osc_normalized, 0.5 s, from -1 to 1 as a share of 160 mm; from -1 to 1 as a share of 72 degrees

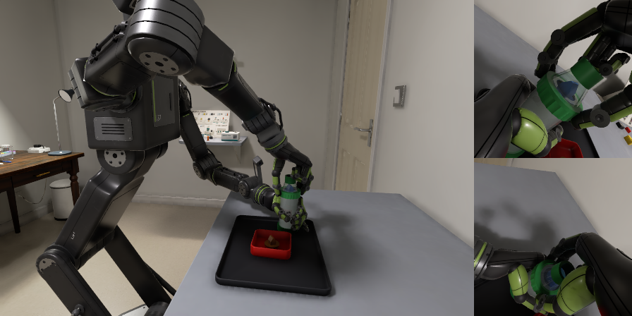R 481 -106 120, 0 2 -100, 87 49 1, 48, tips 17 15 124, 25 78 125, 6 78 125, -11 42 56, -22 42 51. L 490 -151 63, 10 -98 -15, -99 -10 0, 1, tips 12 -31 121, 17 -49 123, 4 -46 121, -13 -48 122, -28 -85 110. Base. Camera 435 -788 345, -13 97 -20, 99 14 0

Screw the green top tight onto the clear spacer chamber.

[0.005, 0.004, 0.006, 0.005, -0.010, -0.751, 0.30, -0.010, -0.002, 0.000, 0.000, 0.000, 0.000, 0.000, 0.000, 0.000, 0.000, 0.007, -0.001, 0.000, 0.000, 0.000, 0.001, 0.003, 0.000, 0.000, 0.000, 0.000, 1.00, 0.000, 0.000, 0.000, 0.000, 0.000, 0.000, 0.000, 0.000, 0.000, 0.000, 0.000, 0.000, 0.000, 0.000, 0.000, 0.000, 0.000, 0.000]
